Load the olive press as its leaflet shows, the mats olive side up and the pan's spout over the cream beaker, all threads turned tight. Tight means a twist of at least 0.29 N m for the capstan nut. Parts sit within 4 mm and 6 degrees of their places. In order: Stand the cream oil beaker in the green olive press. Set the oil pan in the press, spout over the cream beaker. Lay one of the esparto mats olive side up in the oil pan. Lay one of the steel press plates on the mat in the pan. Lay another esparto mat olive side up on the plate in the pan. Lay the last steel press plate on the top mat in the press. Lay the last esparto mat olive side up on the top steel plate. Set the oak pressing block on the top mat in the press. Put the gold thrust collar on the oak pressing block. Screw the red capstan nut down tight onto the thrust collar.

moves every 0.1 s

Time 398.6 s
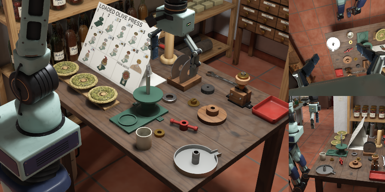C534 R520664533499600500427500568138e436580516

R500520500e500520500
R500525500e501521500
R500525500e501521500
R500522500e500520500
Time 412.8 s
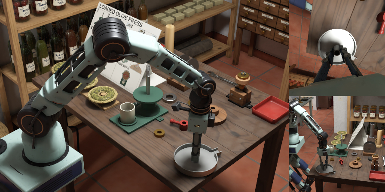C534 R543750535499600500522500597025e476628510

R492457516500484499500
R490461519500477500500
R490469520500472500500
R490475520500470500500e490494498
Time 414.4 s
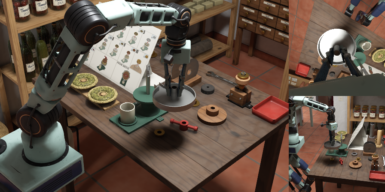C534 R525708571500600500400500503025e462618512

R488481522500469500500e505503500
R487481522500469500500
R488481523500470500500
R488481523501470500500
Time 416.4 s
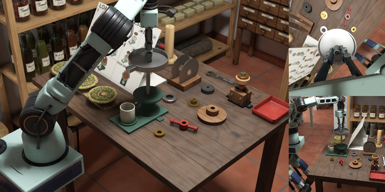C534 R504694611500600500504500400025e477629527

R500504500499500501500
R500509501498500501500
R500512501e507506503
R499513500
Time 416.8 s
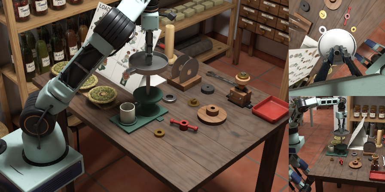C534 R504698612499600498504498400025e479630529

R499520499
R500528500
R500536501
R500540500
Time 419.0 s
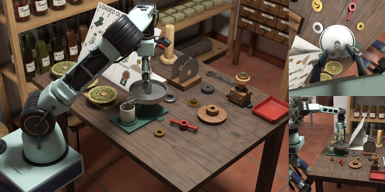C534 R499724613499600499502499400081e484635530

R452506518500507500540
R447513520500508500540e490494520
R446518520501508500529e492497523
R447523520501509500500e491499527
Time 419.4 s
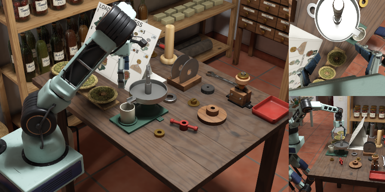C534 R477729622500600499490499400136e479632539

R451526519501509501500
R459530516501507501500
R469531512501505500500
R482526507501503500500
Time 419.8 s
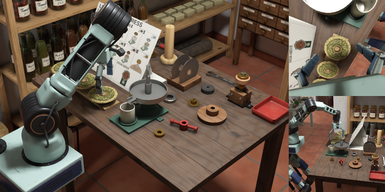C534 R459741629501600500479500402138e475634552

R492519503
R497512501
R499507500
R500503500
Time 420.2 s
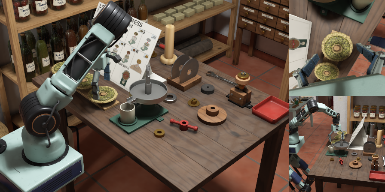C534 R456747630500600500478500402138e476636555

hold
hold
R500500500
R500501500
R501505499
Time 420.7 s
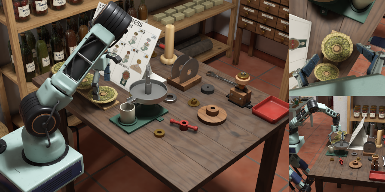C534 R456748630500600500478501402138e476636555

R501510498
R501511499
R501510500500501500500
R500507500
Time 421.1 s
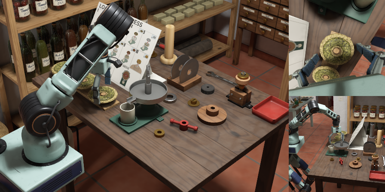C534 R457753629500600500477500403138e477637556

R500505499
hold
hold
R500500500500500500473
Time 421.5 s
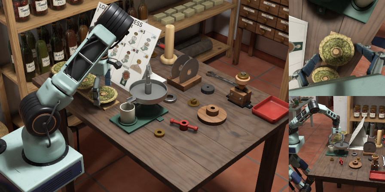C534 R457753629500600500477500403138e477638556

hold
hold
hold
hold
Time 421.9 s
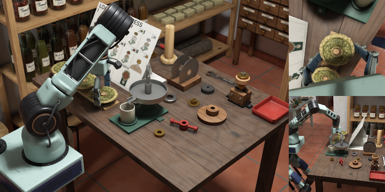C534 R457753629500600500477500403122e477638556

hold
hold
hold
R500491500
R501479500e499494491
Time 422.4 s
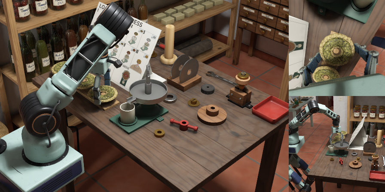C534 R457751629500600500477500403122e476637556

R503462499500501500500e496488484
R505450498500503500500
R510442496500505500500
R517442494499506501500
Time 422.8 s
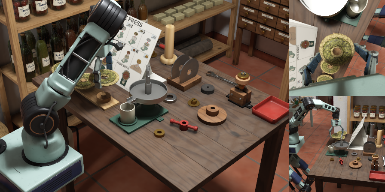C534 R460729628501600501472501404122e473630547

R526443491499506501500
R533448488499506500500e494489476
R541455484499507500500e498493477
R548462482499507500500e501496480
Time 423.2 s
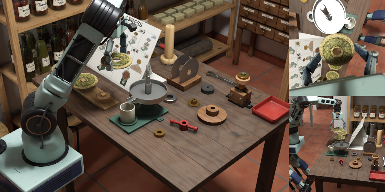C534 R473709623500600501464501407122e469624536

R552469481500507500500e503499483
R554475480500507499500e506502486
R550486481499506499500
R542498484499504500500
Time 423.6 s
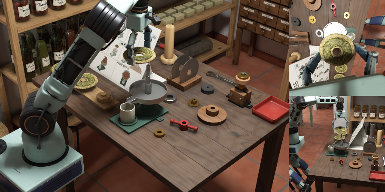C534 R497699614500600500454500411122e472625530

R529508490
R515514495500501499500
R506512498
R501508499
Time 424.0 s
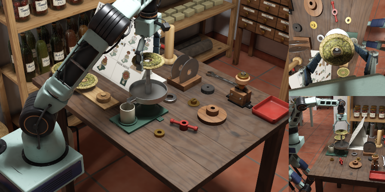C534 R503703612500600500453500412122e475627528

hold
hold
hold
R500508500
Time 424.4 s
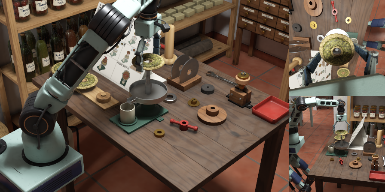C534 R503704611500600500453500412122e475627528

R500519500
R500531501
R500540500
R500544500e513512501
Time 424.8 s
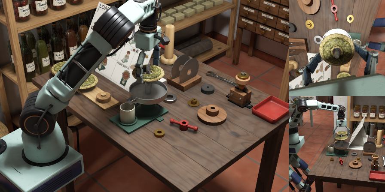C534 R503719611500600500453500412122e478630529

R500542499e514513502
R500533500
R500522500
R499513500
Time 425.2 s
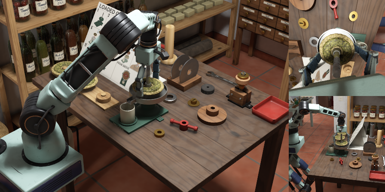C534 R503731611500600500453500412122e483634530

R500508500500500500512
hold
hold
hold
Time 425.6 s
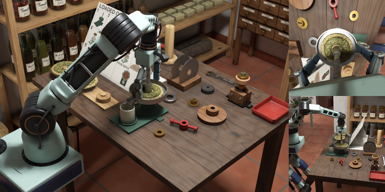C534 R503734611500600500453500412134e484635531

hold
hold
R500490500
R500477500
R500461499
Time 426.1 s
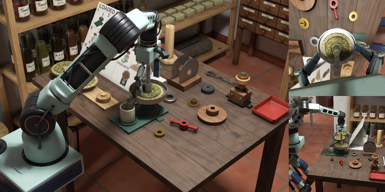C534 R503729612500600500453500412134e482633530

R499450499e486487494
R500444500e486487496
R500446500e487489498
R500459500e491493500
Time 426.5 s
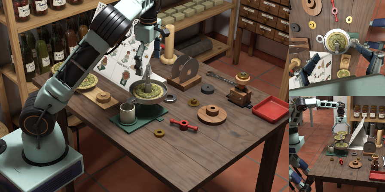C534 R503709611500600501453501412134e476627528

R500473500e495496501
R500486500e498498502
hold
hold
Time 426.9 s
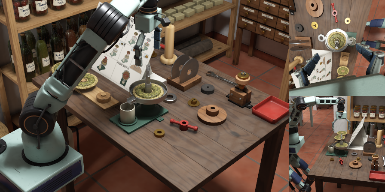C534 R503698611500600500453500412134e474626528

hold
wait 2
B504500500
B516502500
R501501501 B532504500
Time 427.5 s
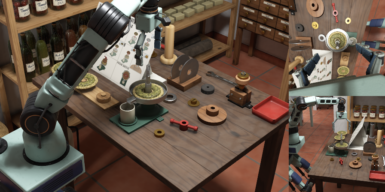C534 R504698612500600500453500412134e476626530

B545506500
B552508500
B552508499
B546506499
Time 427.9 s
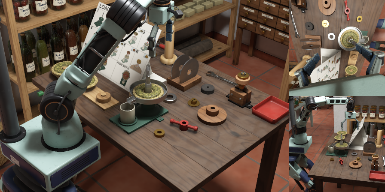C534 R516699629500600500453500412134e488626548

B533504500
B517503500
hold
hold
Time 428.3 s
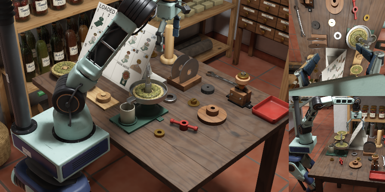C534 R523699639500600500453500412134e494626556

hold
hold
hold
R501501500500500500504
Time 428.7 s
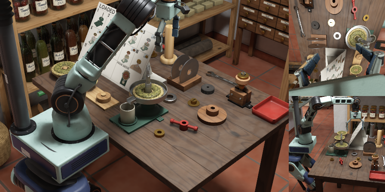C534 R522699638500600500453500412134e493626555

R507505502500500501500
R515510505501501503500
R524517508504504508500
R532523510508506512500
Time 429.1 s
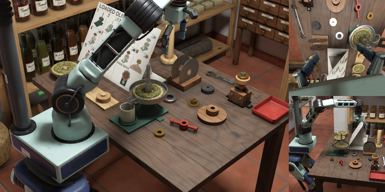C534 R530704641492600504450499414138e499631557

R537527511511507516500
R540528512512509518500
R540529513513509518500
R537531514514509517500
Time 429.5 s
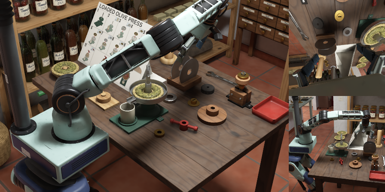C534 R547716647467591524439499421138e515651559

R532535516515509517500
R524538518515509516500
R514538518513508513500
R505534516511507510500
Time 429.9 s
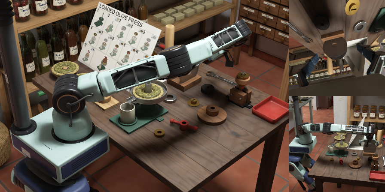C534 R556733654452575546430499428138e525674562

R499526512507505506500e507526491
R497518508503502503500
R496510505
R497506504
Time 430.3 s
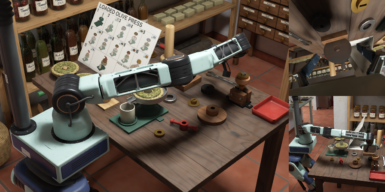C534 R555739657450571550428499430138e527682561

R499503501
hold
hold
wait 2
R494505506
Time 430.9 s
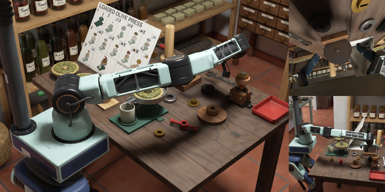C534 R554740657450571550428499430138e527683561

R489510512
R488513513
R490513511
R493510507
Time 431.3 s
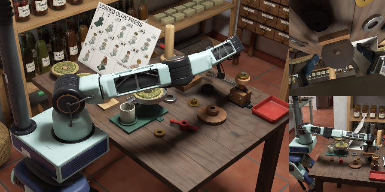C534 R550745662450571550428499430138e527684562

R495506504
R499502502
hold
R500500500
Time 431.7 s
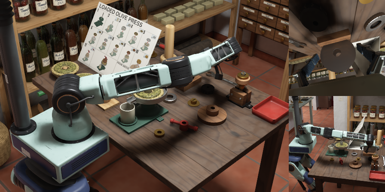C534 R549747664450571550428499430138e527684562

R500500500501500500474
R500500500
hold
hold
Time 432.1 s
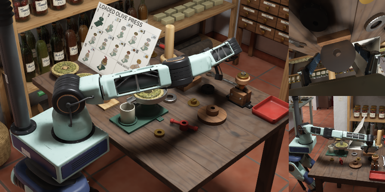C534 R549747664450570551428500430123e527685562

hold
hold
hold
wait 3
R499500499
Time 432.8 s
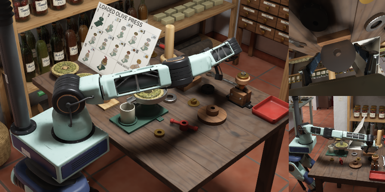C534 R549747664450570551428500430123e527685562

hold
hold
hold
R500490499
R499478499499500499500
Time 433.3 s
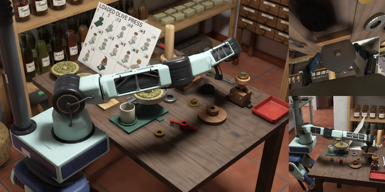C534 R548746663450570551428500430123e527684561

R495465494498500498500
R489458488495500495500
R482458480489499489500
R476461474483499483500e476434488
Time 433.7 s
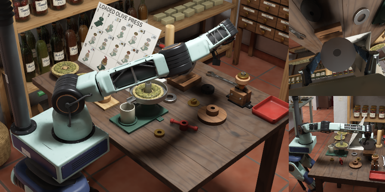C534 R544730658458579544428500430123e523666556

R473466471479499480500
R473468469478498480500
R473470469478498480500
R473471469478499479500
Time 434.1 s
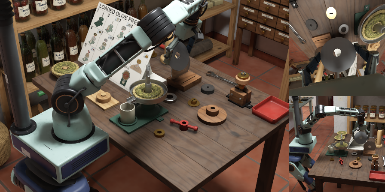C534 R533716645485598516429500429123e506638555

R473471469478499479500
R473471468478499479500e452464512
R472472468478499479500
R471474468478499479500
